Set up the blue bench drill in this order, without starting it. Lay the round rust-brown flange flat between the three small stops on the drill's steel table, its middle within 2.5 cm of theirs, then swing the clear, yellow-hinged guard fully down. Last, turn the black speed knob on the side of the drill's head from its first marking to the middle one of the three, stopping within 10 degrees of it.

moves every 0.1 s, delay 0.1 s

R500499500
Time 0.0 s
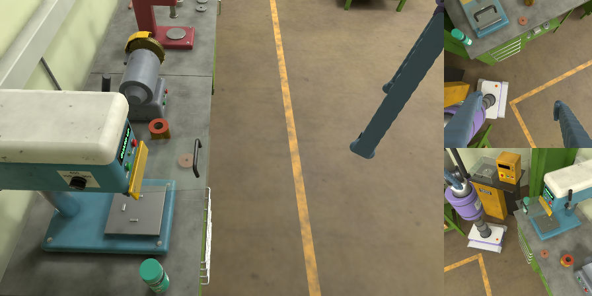C555 R587624358500600500558501581190e587526250

R499501501
R497503502501500500500
R492509506502500500500
R487515510503501500500
R481522516504501500500
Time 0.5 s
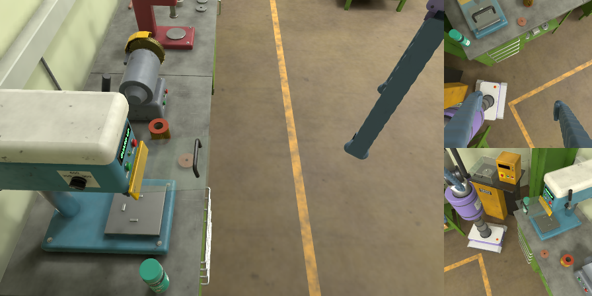C555 R583628360500600502558498581190e587526250

R477528520505501500500
R473532522506501500500
R470536524507501501496
R469537525508501502500
R469537525509502502489
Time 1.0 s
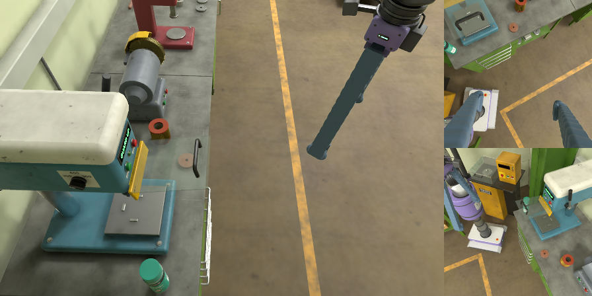C555 R569647373502599511560490579186e584526255

R469537524509502502500
R469537524508501502490
R469538524508501502500
R469539524509501502489
R469538523509500503500
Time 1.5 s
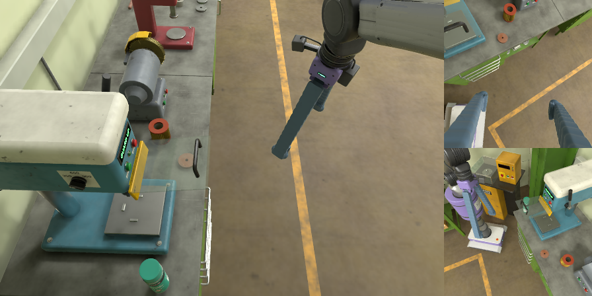C555 R552669387503597525563479575154e579528263

R469537523509500503489
R470539523508500504500
R468539522508500505489
R468538522508499505500
R468538522507499506489
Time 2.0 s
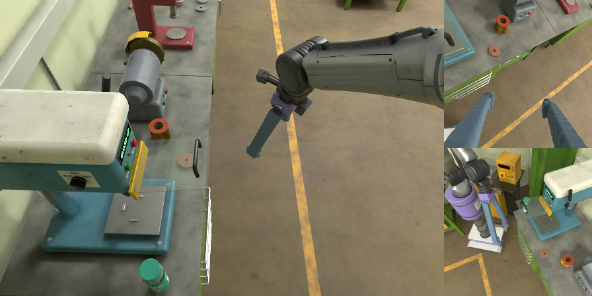C555 R535691400499592538564472571132e570532276

R468539521506499508500
R468539522506498509491
R469538521506498509500
R468538520505498509500
R467539519505497510500
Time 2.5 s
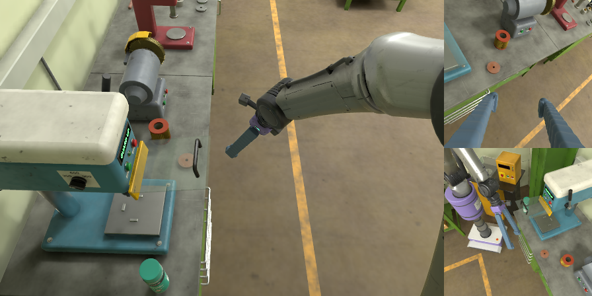C555 R517712411486587546566474570111e562540295

R467539519505497511500
R467539518504497511500
R466539518504497511500
R467539520504496512500
R469538522503496512500
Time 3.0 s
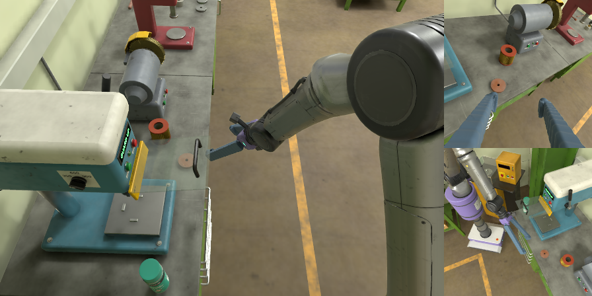C555 R499734423468580551567481572111e554556318

R468537521502495512500
R466536519501494512500
R463535518499494511500
R460532516498495509500
R458527514498496507500
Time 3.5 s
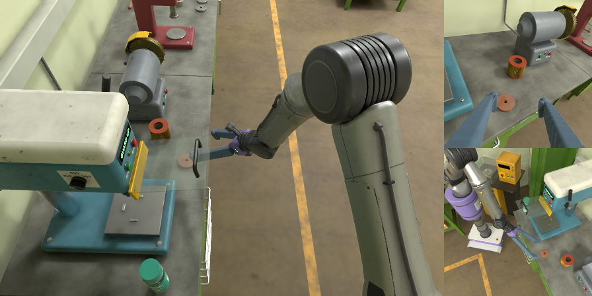C555 R479754433450573547563494578111e549579340

R458524513498497506500
R463521513499498504500
R470519511499498503500
R478517507
R488517505
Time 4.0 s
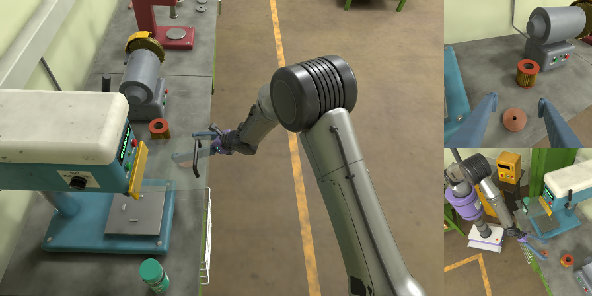C555 R460767439444571542560500580111e540595349

R495514502
R498508501
R501504500
hold
R501498500
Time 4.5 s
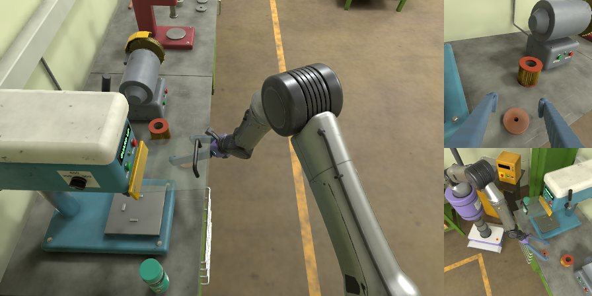C555 R459772440443571542560500580111e538600351

hold
hold
hold
hold
R501496499
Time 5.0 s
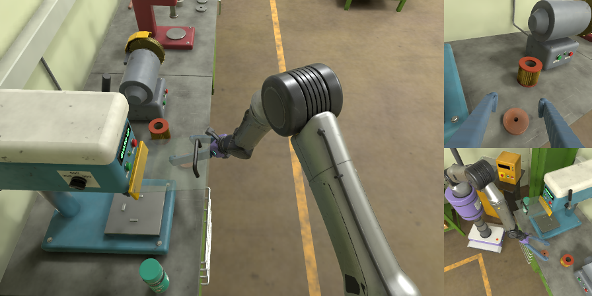C555 R459772440443571542560500580111e538600351

hold
hold
hold
R501501500500500500496
R502505499
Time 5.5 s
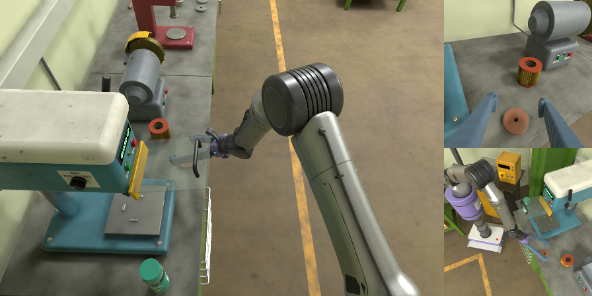C555 R459772440443571542560500580107e538600351

R502512499
R501518500
R501522500
R501523499
R501519499500500501500
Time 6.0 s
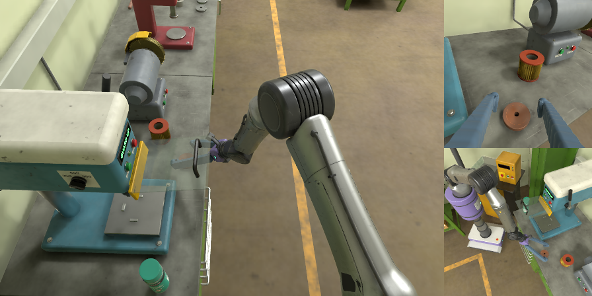C555 R459783440443571542560500580107e537608355

R501515500
R501509500
R501505499
hold
hold
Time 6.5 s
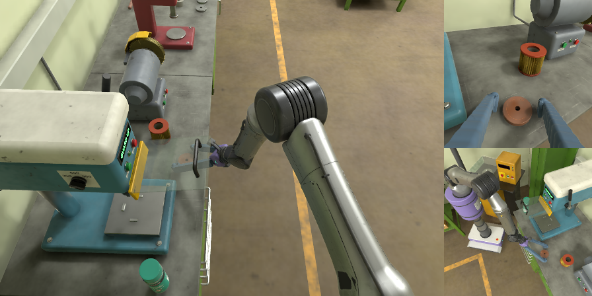C555 R459788440443571542560500580107e536613357

hold
R500498499500500500462
hold
R501498500
hold
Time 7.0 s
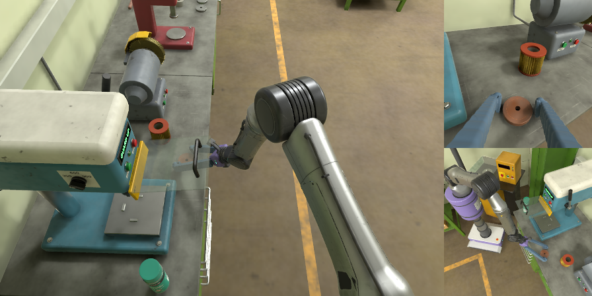C555 R459788440443571542560500580079e536613357

hold
hold
hold
hold
R501494499
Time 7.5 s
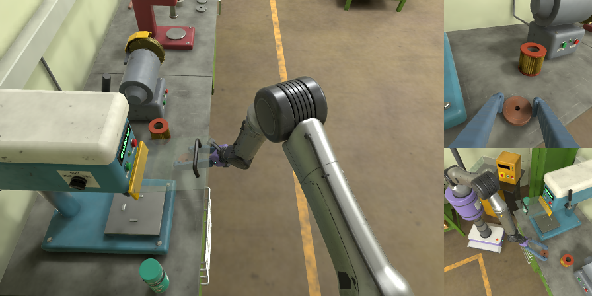C555 R459788440443571542560500580078e536613357

R501489498
R500479497
R501471495
R502462492
R502456488
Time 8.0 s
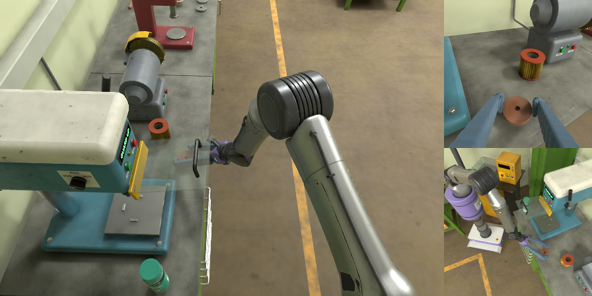C555 R459777438443570542560500580078e538604353

R503457481500501500500
R503462474500501500500
R503471465500501500500
R503479458499502500500
R504488453
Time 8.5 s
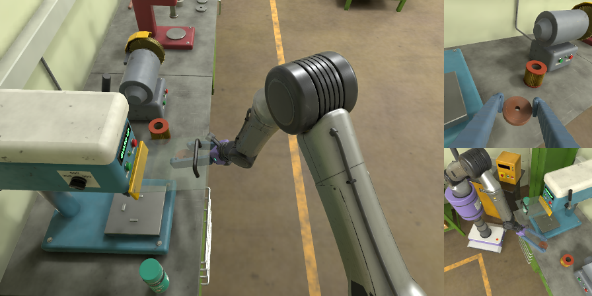C555 R461760423445571545563500578078e537585340

R504494450499502500500
R504498450499503500500
R503498449499502500500
R502499449499502500500
R499499451499502500500
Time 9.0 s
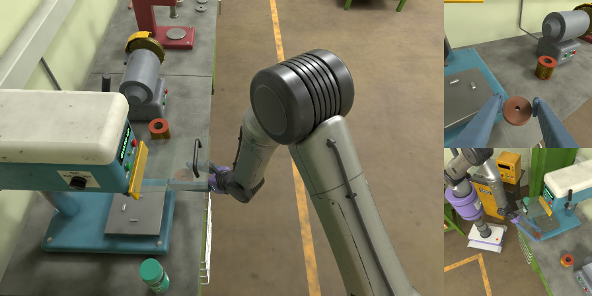C555 R462759396447570548567499574078e528578329

R492499453499502500500
R484498456498502500500
R475498463499502500500
R467498470499502500500
R459499479499502500500
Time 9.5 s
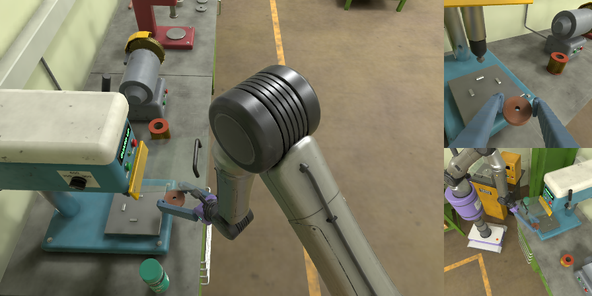C555 R451760374450571550570500571078e511577315

R455499487499502501500
R455499493
R457498498500500501500
R462499499
R468500499500500501500
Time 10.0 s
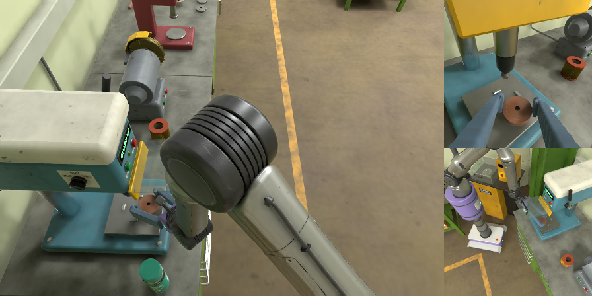C555 R426761372452571551572500569078e498580304

R475501499
R481501500
R488500499
R493498499
hold
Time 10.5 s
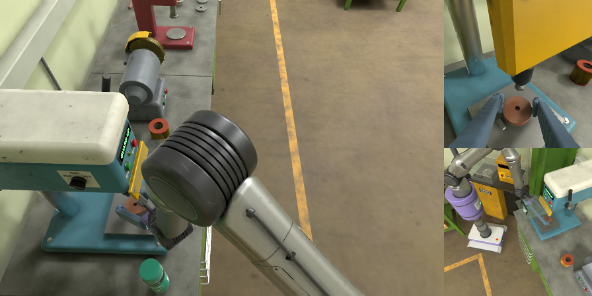C555 R416763372451571551572501569078e493583302

hold
hold
R502498499
R503500499
R503502499
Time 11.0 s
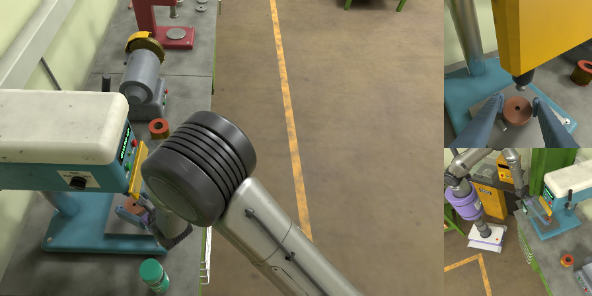C555 R416763372451571551572501569078e493584302

R502502499
R502502499
R502502499
R501502499
R501502499
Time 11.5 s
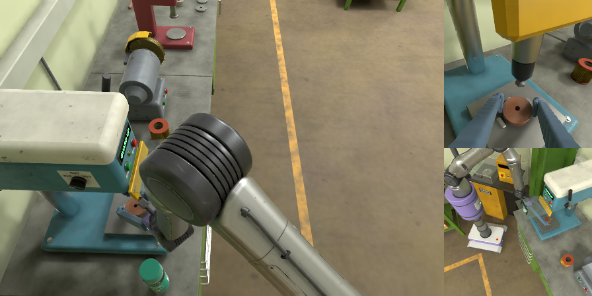C555 R417766372451571551572501569078e491586303

R501502499
R501502499
R501497499500500500500
hold
hold
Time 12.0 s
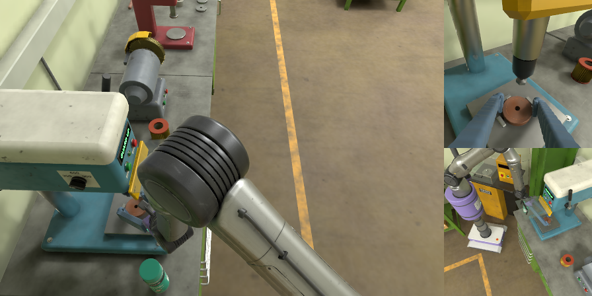C555 R417767372451571551572500569078e491587303

hold
hold
hold
R501498499500500500519
hold
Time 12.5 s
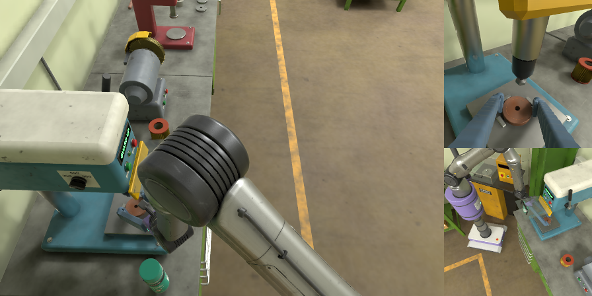C555 R417767372451571551572500569079e491587303

hold
hold
hold
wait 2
R502496498
R503492497
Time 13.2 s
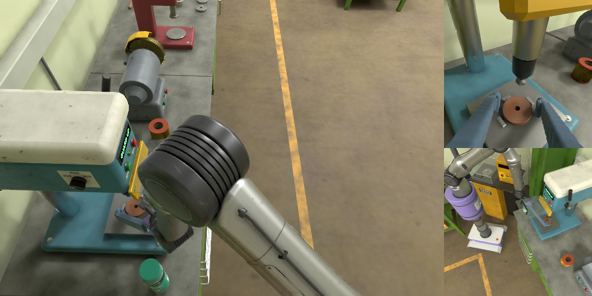C555 R417767372451571551572500569098e491587303

R507486493
R511480488499500500500
R515478480497501500500
R520480471495502499493
R522482465492502499500
